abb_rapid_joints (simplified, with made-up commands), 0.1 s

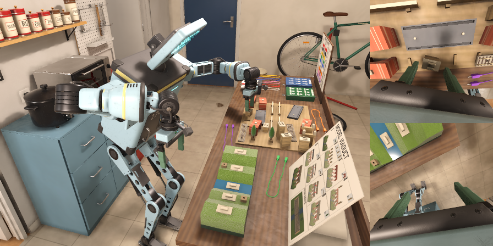R joints 8 122 26 116 119 -81 36, 411 -369 216, 0 0 -100, 0 -100 0, 110. L joints 90 75 -61 108 85 -95 25, 446 437 69, 0 0 -100, -9 -100 0, 63. Torso joints 405. Base. Camera 870 -1030 788, -45 75 -48, 87 49 -5
T_ROB_R: MoveAbsJ [8.4,121.9,26.3,115.8,119.4,-81.3,36.0], v10, fine, tool0;
T_ROB_R: g_MoveTo 110.0;
T_ROB_L: MoveAbsJ [90.0,75.4,-60.5,108.3,84.7,-95.2,25.4], v10, fine, tool0;
T_ROB_L: g_MoveTo 63.5;
Set_torso [405.3];
Set_base [0.0,0.0,0.0];

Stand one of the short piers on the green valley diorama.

T_ROB_L: MoveAbsJ [87.4,75.3,-61.4,107.9,83.0,-92.0,24.8], v150, fine, tool0;
